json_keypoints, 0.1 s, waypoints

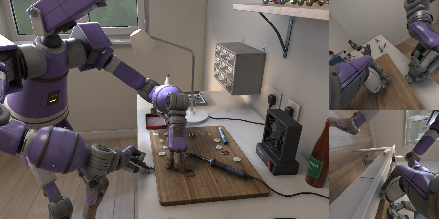R 528 33 773, 47 61 -64, -76 65 5, 0, tips 15 37 124, 16 59 126, 7 44 69, -10 41 62. L 600 84 789, -3 -12 -99, -71 70 -7, 0, tips 15 -47 116, 25 -46 124, 4 -46 121, -10 -42 60. Camera 1049 -498 1316, -58 71 -40, 78 63 -1
{"right": {"points": [471.0, -39.9, 849.5, 535.3, 26.2, 772.1, 520.1, 39.2, 773.1], "thumb": [15.1, 37.2, 123.8], "index": [15.6, 59.3, 126.2], "middle": [6.5, 44.1, 68.6], "ring": [-9.8, 41.2, 61.7]}, "left": {"points": [602.8, 98.3, 908.6, 592.6, 90.9, 788.8, 606.8, 76.9, 790.2], "thumb": [14.5, -47.1, 115.8], "index": [25.1, -46.1, 124.3], "middle": [3.8, -46.2, 121.5], "ring": [-10.4, -41.8, 60.1]}}

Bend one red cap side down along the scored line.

{"right": {"points": [484.4, -25.4, 846.9, 546.0, 37.1, 764.5, 530.9, 50.2, 765.5], "thumb": [15.8, 43.7, 122.6], "index": [16.8, 50.3, 123.6], "middle": [6.5, 44.0, 68.7], "ring": [-9.8, 40.7, 61.3]}, "left": {"points": [601.9, 97.1, 880.8, 588.1, 92.7, 761.3, 602.2, 78.6, 761.8], "thumb": [10.0, -39.8, 118.5], "index": [28.3, -52.8, 126.6], "middle": [3.4, -52.9, 125.5], "ring": [-10.4, -41.8, 60.2]}}
